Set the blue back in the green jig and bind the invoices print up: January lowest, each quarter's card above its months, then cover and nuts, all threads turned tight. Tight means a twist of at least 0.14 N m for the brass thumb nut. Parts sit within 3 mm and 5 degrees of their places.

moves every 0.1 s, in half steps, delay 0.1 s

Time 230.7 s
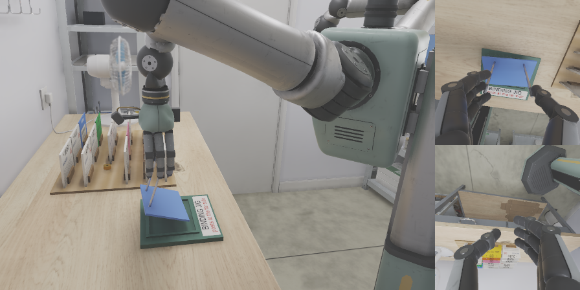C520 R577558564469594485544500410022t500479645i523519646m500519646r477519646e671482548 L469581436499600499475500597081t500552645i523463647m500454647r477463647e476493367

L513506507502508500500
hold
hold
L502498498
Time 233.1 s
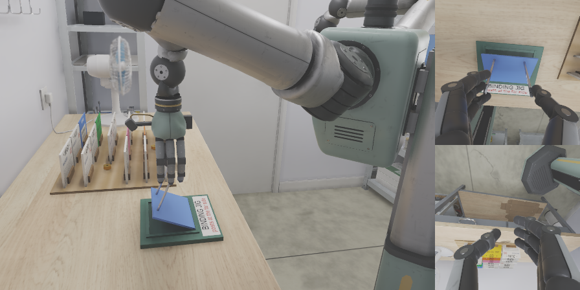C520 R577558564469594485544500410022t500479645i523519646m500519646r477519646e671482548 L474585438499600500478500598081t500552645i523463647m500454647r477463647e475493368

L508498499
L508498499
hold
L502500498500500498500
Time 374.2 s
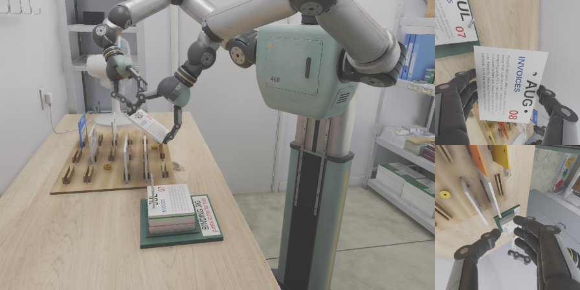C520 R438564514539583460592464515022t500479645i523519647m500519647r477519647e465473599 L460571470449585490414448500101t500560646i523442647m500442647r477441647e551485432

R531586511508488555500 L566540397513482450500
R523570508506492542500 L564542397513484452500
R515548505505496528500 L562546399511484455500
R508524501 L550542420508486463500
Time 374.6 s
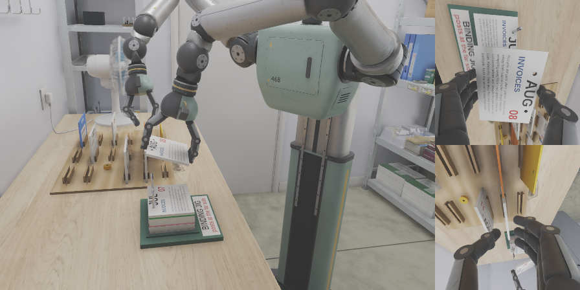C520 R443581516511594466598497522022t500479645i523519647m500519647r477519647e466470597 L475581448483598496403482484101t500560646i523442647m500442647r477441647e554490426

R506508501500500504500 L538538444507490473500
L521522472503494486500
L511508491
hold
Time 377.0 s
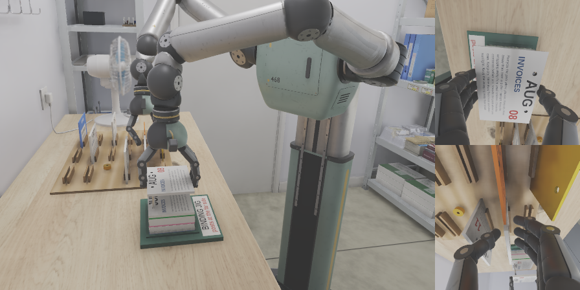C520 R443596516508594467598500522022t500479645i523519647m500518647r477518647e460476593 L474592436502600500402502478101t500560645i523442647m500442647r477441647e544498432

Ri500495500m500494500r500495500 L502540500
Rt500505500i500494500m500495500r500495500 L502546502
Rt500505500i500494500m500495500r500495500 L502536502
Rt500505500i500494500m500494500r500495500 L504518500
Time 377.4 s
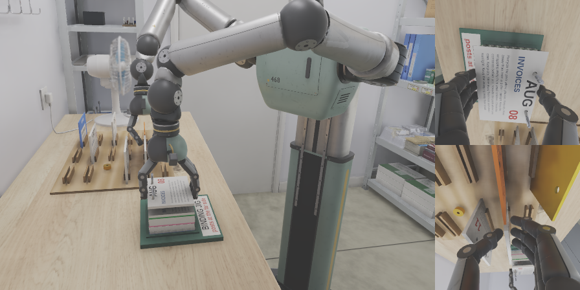C520 R443596516508594467598500522009t500485645i523512647m500512647r477513647e460476593 L473601436502600500402502478101t500560645i523442647m500441647r477441647e543503431

Rt500505500i500494500m500495500r500495500 L504504500
Rt500505500i500494500m500495500r500495500
Rt500499500i500499500m500499500r500495500
Rt500503499i500498499m500498499r500499499
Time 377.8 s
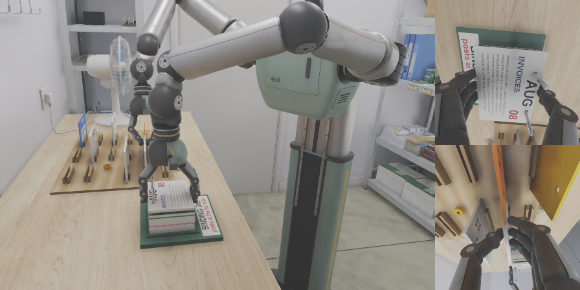C520 R443596516508594467598500522004t500486646i523508648m500508647r477508647e460476593 L474601436502600500402502478101t500560645i523442647m500442647r477441647e543504431

Rt500507497i500496498m500496498r500498499
Rt500512495i500494497m500495497r500497498
R502496502t500512495m500494498r500496498 Lt500492501i500505501m500506501r500505501
R502476502i500494497r500495498 Lt500497500i500502500m500502500r500502500
R504450500m500494498 Lt500501500i500499500m500499500r500499500
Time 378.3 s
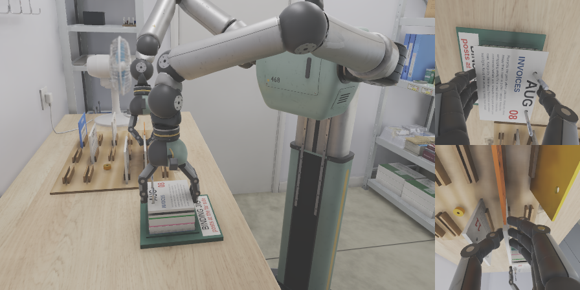C520 R443595516508594467598500522002t500488645i523507647m500508647r477508647e461475593 L474601436502600500402502478101t500560645i523441647m500441647r477441647e543503431

R506414499i500494498
R508388499500498500500e543474544 Lt500501500i500499500m500499500r500499500
R518384502 L504492500t500501500i500499500m500499500r500499500
R529398505500500498500 L502480502t500503500i500497500m500497500r500497500
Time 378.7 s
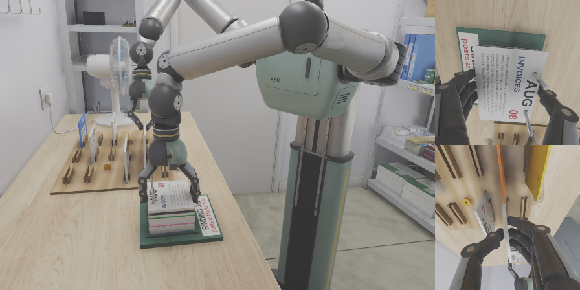C520 R444576516508594467597500522002t500488645i523507647m500507647r477508647e470469602 L474601436502600500402502478104t500561645i523440647m500440647r477440647e543503431

R522432502499502490500 L501444506500502502500t500507500i500494500m500494500r500493500
R507462493496504478500 L501412514499502506500t500510500i500491500m500491500r500490500e517444506
R490480485494506462500 L496408539496506519500i500492500m500492500e533436492
R478486478493510450500 L489422570493510531500t500505500
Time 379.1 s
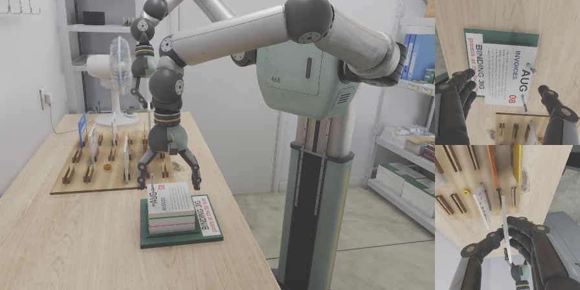C520 R447563516517592465597489520002t500488645i523507647m500507647r477508647e471469604 L473588438497600499402497480119t500569645i523432647m500432647r477431647e548493431

R473486475492512443500 L486428592490514541500
R473484475490512441500 L485430606489516549500
R477484476490512443500 L486430614490518553500
R482486482491510449500 L484432612489518551500
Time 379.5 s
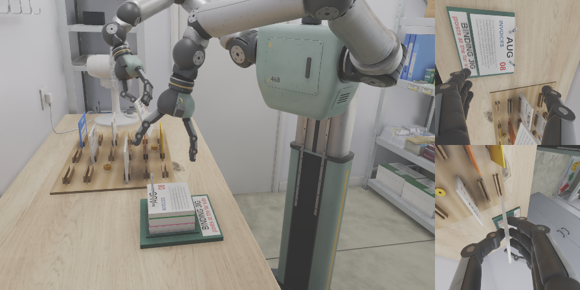C520 R441560510550575457586451514001t500488645i523507647m500507647r477508647e459481599 L468572459465594493407465492126t500572645i523429647m500429647r477429647e555484428

R487490487494508462500 L476436613489516551500e493470531
R493494493496504480500 L467446608489516551500e479478544
R500494496497502492500 L460462597491516547500e467492548
L454476581492514541500
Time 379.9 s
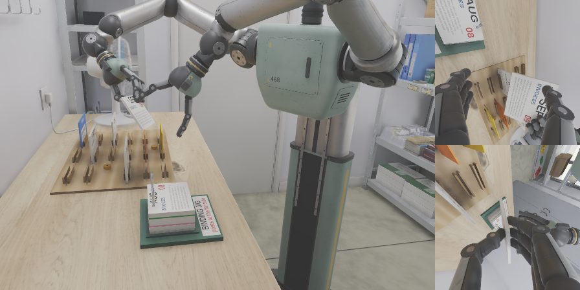C520 R439558507564560453572432512001t500489645i523507647m500508647r477508647e454489598 L460559483432573491426433508126t500572645i523429647m500429647r477429647e552479437

R504498500 L461492550495508527500
L472504525497504512500
L486504505499502506500
hold
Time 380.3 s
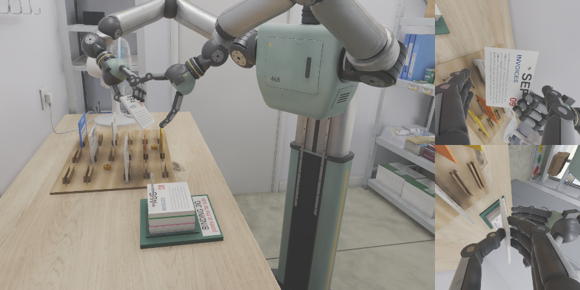C520 R439558507565560452572432512001t500489645i523507647m500508647r477508647e454489598 L452558492421561492439422514126t500572645i523429647m500429647r477429647e546481442

hold
hold
L504498502
hold
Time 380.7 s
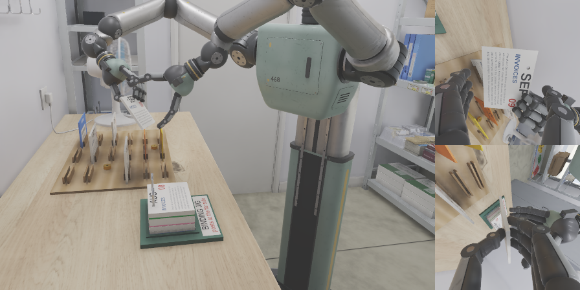C520 R439558507564560452572432512001t500489645i523507647m500508647r477508647e454489598 L452558492420560493440422514126t500572645i523429647m500429647r477429647e546481442

L502500500t500498500i500502500m500502500r500501500
L496506500500502502500t500495500i500505500m500505500r500504500
L488512499500502504500
L478520498t500496500i500504500m500504500r500504500
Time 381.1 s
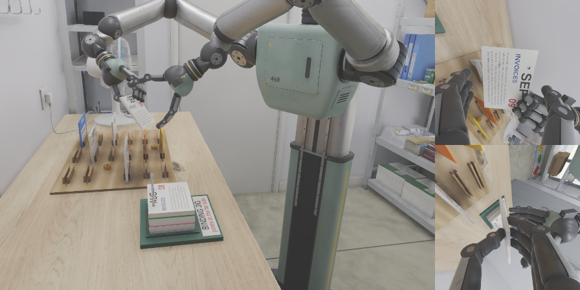C520 R439558507564560452572432512001t500489645i523507647m500508647r477508647e454489598 L450559492420559493440421515119t500569645i523433647m500433647r477432647e546483441

L472524499500502502500t500497500i500504500m500504500r500503500
Rm500493497r500494497 L480516500i500504500m500504500r500503500
L494506501t500498500i500504500m500504500r500503500
L502498500t500497500i500504500m500504500r500503500
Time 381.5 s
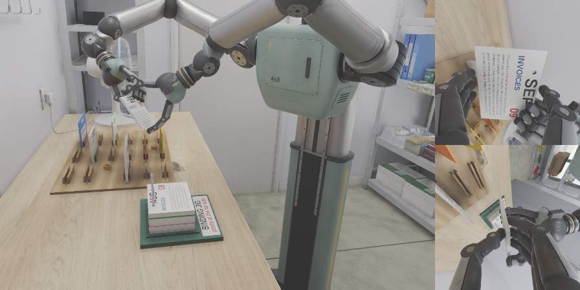C520 R438558507564560452572432512001t500489645i523507647m500508647r477508647e454489598 L445564492419559494441420515111t500566645i523438647m500438647r477436647e543486442

Li500504500m500504500r500503500
Lt500497500i500504500m500504500r500503500
Lt500497500i500504500m500504500r500503500
Lt500497499i500504500m500505500r500503499
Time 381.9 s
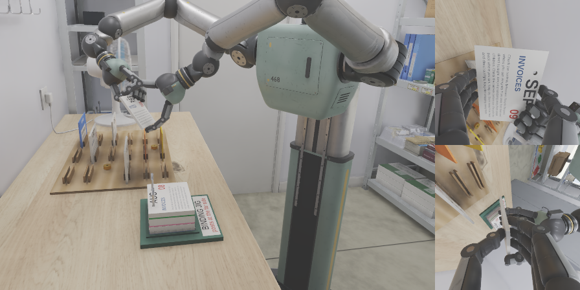C520 R439558507564560452572432512001t500489645i523507647m500507647r477508646e454489598 L445563492419558494441420515104t500563646i523442647m500442647r477439647e543486442

Lt500501499i500499500m500499500r500503499
Li500499500m500499500r500503500
Lr500505500
Rt500508497i500496498m500495498r500496498 Lt500495501i500502500m500502500r500502500
Rt500503499i500498499m500498499r500499499 Lt500490502i500505501m500505501r500504501
Rt500499500i500501500m500501500r500501500 Lt500486502i500507501m500507501r500506501
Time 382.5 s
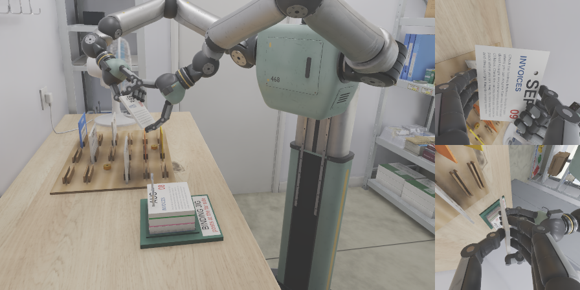C520 R439558507564560452572432512002t500488645i523508647m500508647r477509646e454489598 L445563492419558494441420515102t500562645i523443647m500442647r477442647e543486442

Lm500507501r500507501
Rt500499500i500501500m500501500r500501500 Li500507501r500508501
R502496502t500499500m500501500r500501500 Lm500507501
R502494502t500497500i500503500m500503500r500503500
R497488506t500493500i500508500m500508500r500507500
R492482515500500502500t500491500i500510500m500510500r500509500 L504500498
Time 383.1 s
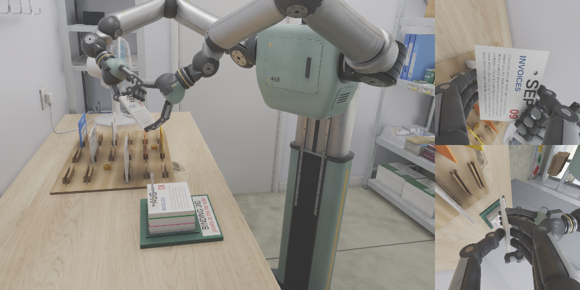C520 R438558508565560452572432512008t500486645i523510647m500511647r477511647e455488598 L445563492419558494442420515101t500561645i523443647m500443647r477443647e543486442

R487480532501498506500t500493500i500508499m500508499 L512504485501496494500
R491484549501496514500t500497500 L525508467504494483500
R508504572505494530500 L542516441507490469500
R528526592509492543500 L557526416510486459500e532494460
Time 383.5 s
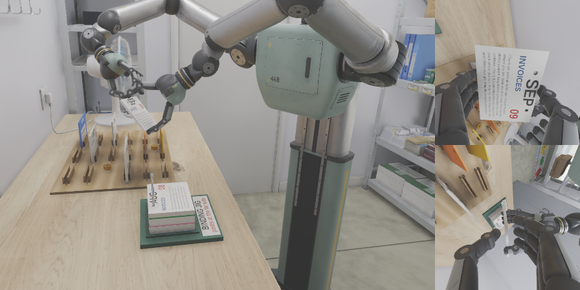C520 R435555516560565453577438513023t500479645i523519646m500519646r477519647e461481602 L448566487425565493434426512101t500561645i523443647m500443647r477443647e546486438

R541544604509490549500 L568532400511484453500
R546556610510488553500 L569534394513482448500
R546568612510488555500 L567536394512482446500
R544578610510488555500e588466549 L565538393512482446500
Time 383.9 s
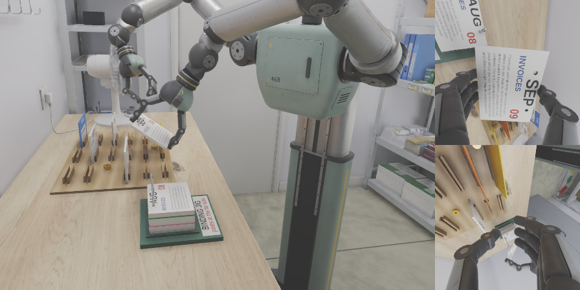C520 R442567539534585460594470517024t500479645i523519646m500520646r477519647e479471617 L463573465454588493412453496101t500561645i523443647m500443647r477443647e554487428

R538574591509490545500e568476531 L564540397510484447500
R532568571508492535500m500499500e544488521 L564544397511484449500
R518542538506496519500 L550540420510486461500
R510518517 L536538442507490471500
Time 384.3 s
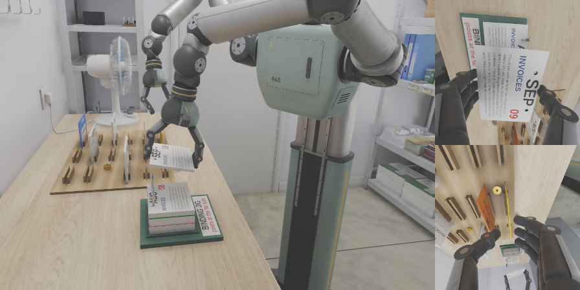C520 R448582557509593466598498522023t500479645i523519646m500519646r477519647e490468623 L477583444490599499402490482101t500561645i523443647m500443647r477443647e553491426

R505504506502500502500 L521524468502494484500
L509508491
L506500501
hold
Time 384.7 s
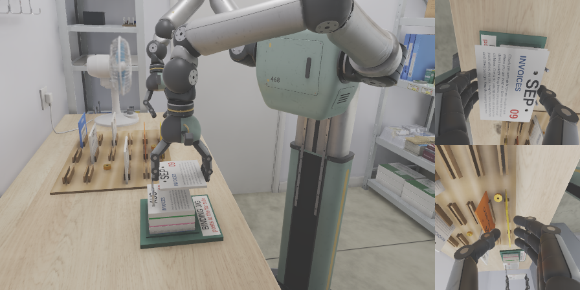C520 R448584558508594467597500522023t500479645i523519646m500519646r477519647e490468623 L481587438500600501402500478101t500561645i523443647m500443647r477443647e552493426

hold
hold
hold
hold
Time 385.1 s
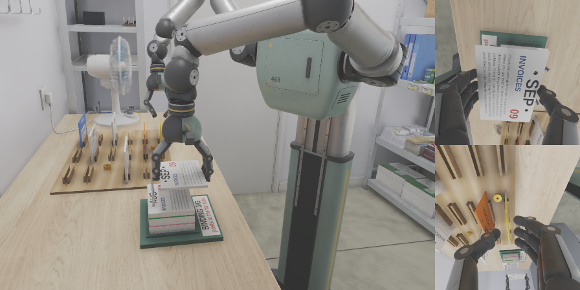C520 R449584558508594467598500522023t500479645i523519646m500519646r477519647e490468623 L481587438500600501402500478101t500561645i523443647m500443647r477443647e552493426

R504508500 L496498498
R504522498 L487500495
R504542498 L477502494
R502554500 L469502491
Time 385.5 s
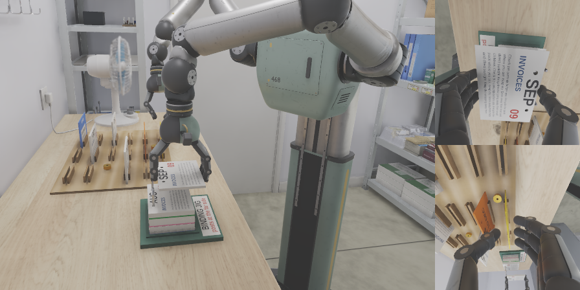C520 R449587558508594467597500522023t500479645i523519646m500519646r477519647e486471623 L479588437500600501402500478101t500561645i523443647m500443647r477443647e549494428

R502546502 L475500495
R504530502 L490500497
R506512499 L500502498
L504506498500500500500
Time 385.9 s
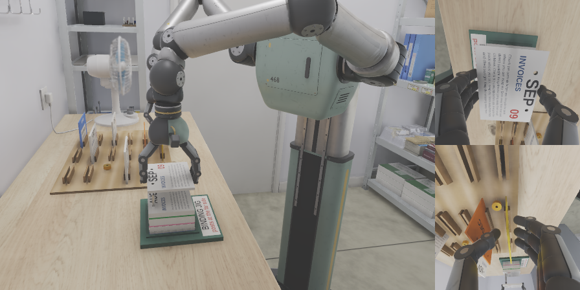C520 R448597558508594467597499522023t500479645i523519646m500519646r477519647e482476623 L474589436500600501402500478101t500561645i523443647m500443647r477443647e546495431

L504508498
L504508500
L502504502
hold
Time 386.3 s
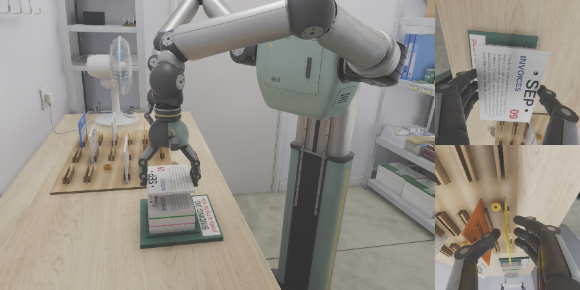C520 R449596558508594467597500522023t500479645i523519646m500519646r477519647e481476623 L474590436501600501402501478101t500561645i523443647m500443647r477443647e546497431

L504498500
hold
hold
hold
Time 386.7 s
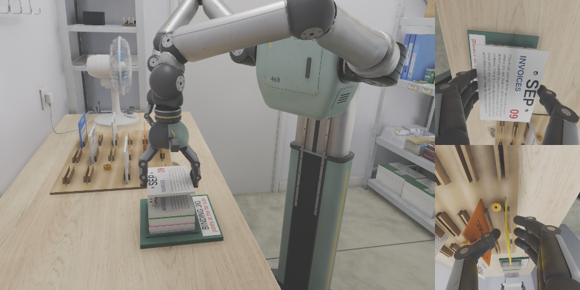C520 R449596558508594467597500522023t500479645i523519646m500519646r477519647e481476623 L474591436500600501402501478101t500561645i523443647m500443647r477443647e546497431

Rt500504500i500497500m500497500r500496500 L502510502
Rt500506500i500496500m500496500r500495500 L502524502
Ri500496500m500496500r500495500 L504536500
Rt500506500i500495500m500496500r500495500 L504540500
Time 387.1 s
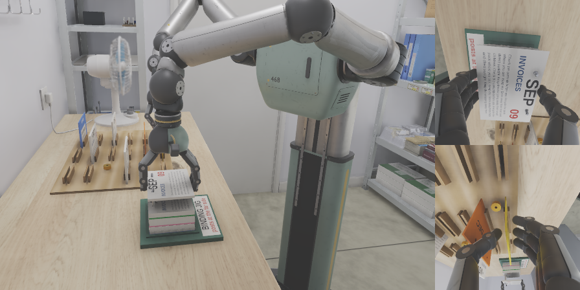C520 R449596558508594467597500522015t500483645i523516646m500516646r477515647e481476623 L474595436501600501402501478101t500561645i523443647m500443647r477443647e545500430

Rt500506500i500496500m500496500r500495500 L504530500
Rt500506500i500496500m500496500r500495500 L504512500
Rt500506500i500495500m500496500r500495500
Rt500506500m500496500r500495500 L504498502
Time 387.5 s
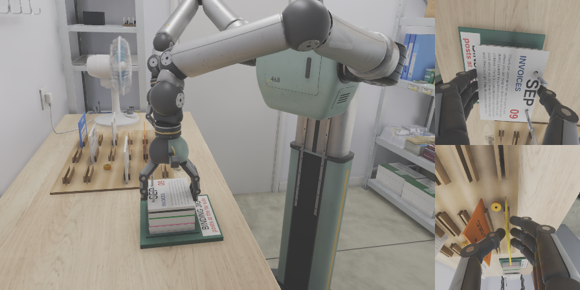C520 R449596558508594467597500522005t500489645i523512646m500511646r477510647e481476623 L474600436501600501402501478101t500561645i523443647m500443647r477443647e544502430

Rt500505500i500495500m500496500r500495500
Rt500501499i500495500m500496500r500499499
Rt500500499i500499500m500495500r500500499
Rt500505498i500499499m500499499r500497499
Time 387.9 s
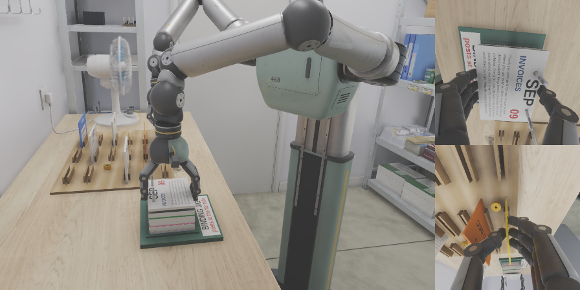C520 R449596558508594467597500522001t500490646i523508647m500508647r477508647e482476623 L474600436501600501402501478101t500561645i523443647m500443647r477443647e544502430

R504494500t500510496i500498499m500499499r500495499 Lt500491501i500505501m500505501r500505501
R504476500t500514494i500495498m500497498r500493498 Lt500497500i500502500m500502500r500502500
R502452500m500495498 Lt500501500i500499500m500499500r500499500
R504414502r500492497
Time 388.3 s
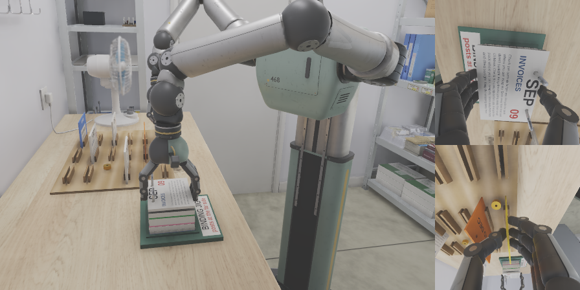C520 R448592558508594467597500522000t500492645i523509647m500509647r477508647e485473623 L474600436501600501402501478102t500562645i523443647m500442647r477442647e544502430

R510388501t500511495e571480529 L504496500t500501500i500499500m500499500r500499500
R520384502e574508551 L506490499i500499500m500499500r500499500
R528400503e562504534 L504478502t500503500i500497500m500497500r500497500
R519436486497500490500 L499442512498502504500t500506500i500493500m500493500r500493500
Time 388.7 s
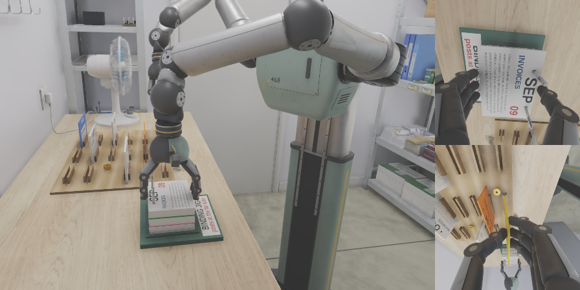C520 R452569559507594467598500522000t500492645i523509647m500508647r477507647e501470630 L474598436500600501402501478105t500564645i523441647m500441647r477441647e545501430

R502466460496502480500 L497410524497504510500i500490500m500490500r500490500e521440506
R482482423494506466500 L489406549494510523500t500507500i500490500m500491500r500491500
R469486399493510454500 L486424576491514533500m500494500r500494500
R466488391493510452500 L483436588490514539500
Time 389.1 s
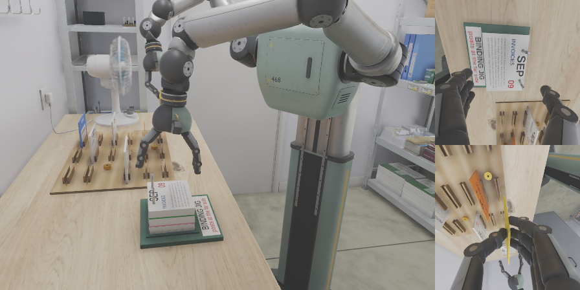C520 R449563544527589463596478518000t500492645i523509647m500508647r477507647e485473624 L472580447485599496402484485124t500571645i523430647m500430647r477430647e552489429

R469486395491510455500 L483438590490516539500
R472486402491510457500e412528425 L487442588492516537500
R471486400491510457500e423520414 L488440594492516541500
R472486406492508459500e432528423 L484444592490516541500
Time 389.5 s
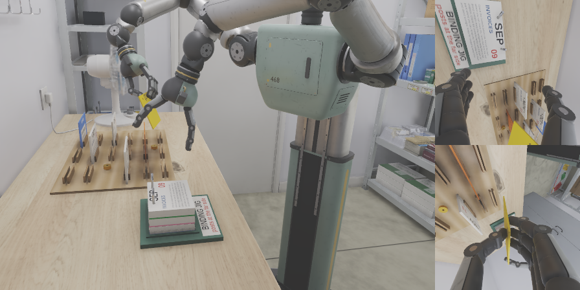C520 R443560521553573457584447513000t500492645i523509647m500508647r477507647e464480607 L466567467455589492411455499126t500573645i523429647m500429647r477429647e556481430

R478488420492508465500e442544442 L472448597488518543500
R482494442493508475500 L460456599490518543500
R491496469 L455470589492516539500
R499496492498502496500i500493497 L457484565493512531500e466504540
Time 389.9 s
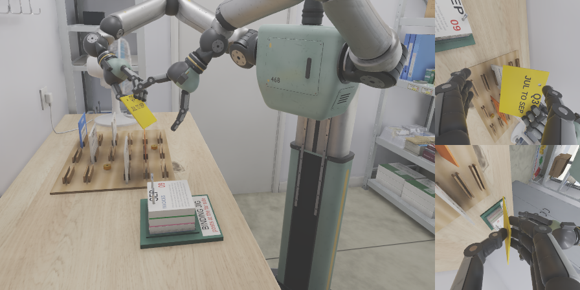C520 R439558508564560452572432512000t500492645i523509647m500508647r477507647e455487598 L457557487430571492429431514126t500573645i523429647m500429647r477429647e551478439

R506496497 L470498535496506519500
L483504510499502508500
R506498497498500502500 L496504498
L502500498
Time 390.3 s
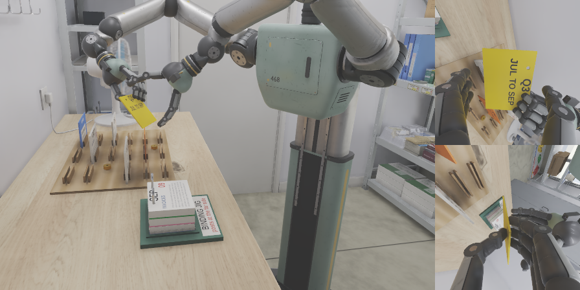C520 R439558507564560452572432512000t500492645i523509647m500508646r477507647e455488598 L451557491424564493436426517126t500573645i523429647m500429647r477429647e547479442

hold
hold
hold
L502500500t500499500i500499500m500499500
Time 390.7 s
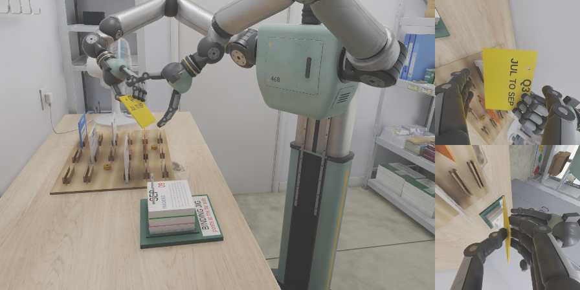C520 R439558507564560452572432512000t500492645i523509647m500508646r477507647e455488598 L451557491424564493436425517126t500573645i523429647m500429647r477429647e547479442

L496506500502502504500t500496500i500503500m500503500r500503500
Rt500510496r500492496 L488514501505504506500t500495500i500504500m500504500r500504500
L478522500505504506500t500495500r500504500
L472524499504502504500i500503500m500503500r500504500
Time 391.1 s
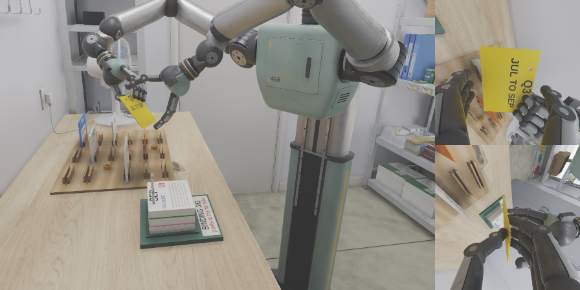C520 R439558507564560452572432512000t500492645i523509647m500508646r477506647e455488598 L448561492422562496438423517118t500568645i523433647m500433647r477433647e546483441

L482516500502502502500t500497500i500503500m500504500r500504500
L494506501i500503500r500504500
R504496502 L502500500t500497499i500503499m500503499r500504499
Lt500497499i500503499m500503499r500504499
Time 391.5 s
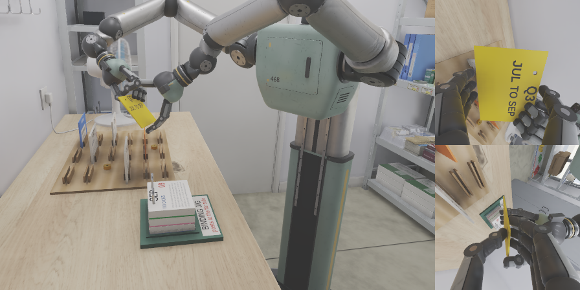C520 R439558507564560452572432512000t500492645i523509647m500508646r477506647e455487598 L445563492421562498439423516110t500565645i523436647m500437647r477438647e544486441

L504498500t500497500i500503500m500504500r500504500
Lt500497500i500505500m500505500r500505500
Lt500497500i500505500m500505500r500506500
Lt500496500m500505500
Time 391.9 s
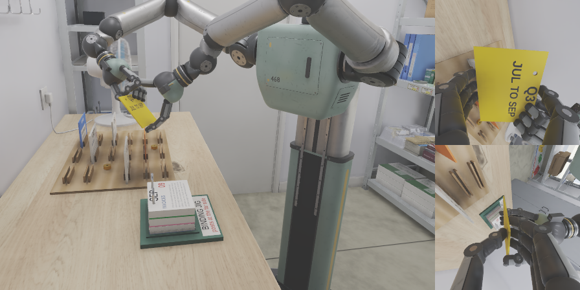C520 R439558507564560452572432512000t500492645i523509647m500508646r477506647e455487598 L445563492421562498439423516103t500562645i523441647m500442647r477443646e544486440

Lt500501500i500505500m500505500r500500501
Li500505500m500501500r500499500
Rt500508497i500495498m500497499r500495498 Li500505500
Rt500503499i500498499m500499499r500498499 Lt500494501i500500501m500501500r500502500
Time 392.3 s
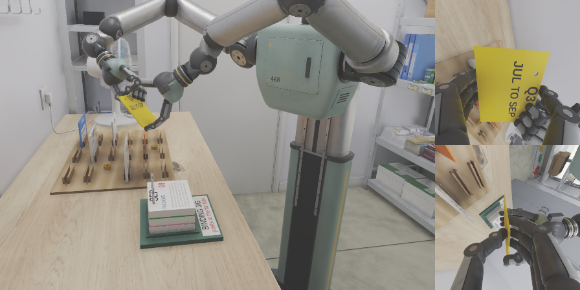C520 R439558507564560452572432512000t500492645i523509647m500508646r477506646e455487598 L445563492421562498439423516102t500564644i523445646m500444646r477443647e544486440

Rt500499500i500501500m500501500r500501500 Lt500489502i500501501m500504501r500505501
R502496500 Lt500485502i500504501m500507501r500507501
Rt500499500i500501500m500501500r500501500 Li500507501
Rt500499500m500501500r500501500 Lt500487501i500508500m500508500r500507500
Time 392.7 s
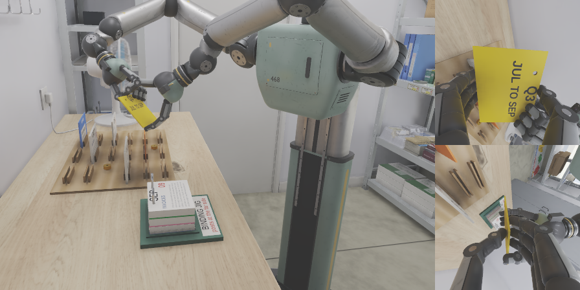C520 R439558507564560452572432512002t500490646i523511647m500510647r477508647e455487598 L445563492421562498439423516099t500561645i523444647m500445647r477445647e544486440

R502496502t500497500i500503500m500503500r500503500 Li500507500
R497490508t500492499i500506500m500506500r500507500
R488482515t500490499i500509500m500510500r500510500 L506498497m500506501
R471480527503498506500r500509500 L513502487501498494500
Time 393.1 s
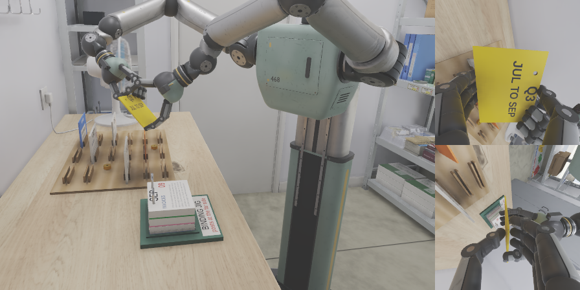C520 R437556509564560452572432512013t500485645i523516647m500515647r477513647e456487598 L445563491421562498439423516098t500561645i523445647m500446646r477446646e544486440

R456484541503496514500i500504500m500505500 L523510467503494486500
R439502555505494526500m500501500 L540520439505488473500
R425526566506492540500 L557530416508484461500
R417540571507490548500 L566534401509484453500e532498462
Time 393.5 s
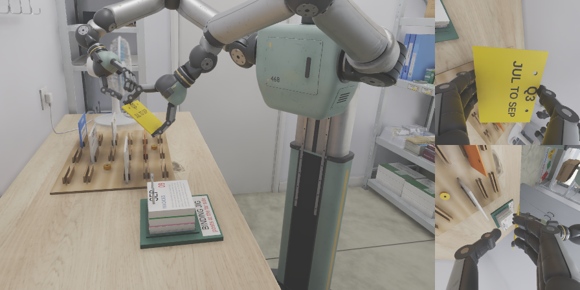C520 R423557520554572456583446514022t500480645i523520647m500519647r477519647e458479593 L453568480435576495424435508098t500561645i523445646m500445647r477445646e549486434

R413550573509490551500 L569538394509482451500
R413560575509490551500 L568538396509482451500
R415566575507490552500 L566540397509482451500
R423574570507492548500 L566542397509482451500
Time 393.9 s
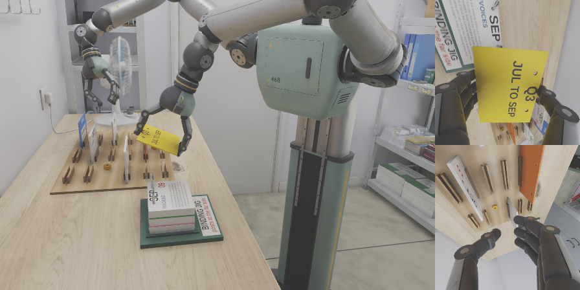C520 R403570536527589463596479519022t500479645i523520647m500519647r477519647e460475589 L468577457467594495406466493098t500561645i523445646m500445647r477445646e555487427

R434576561508494541500 L566544399509482453500
R456558541507496527500 L556544418508484461500
R480532520504498516500 L540540439505490471500e481518508
R495514509501500508500 L525526467502494484500
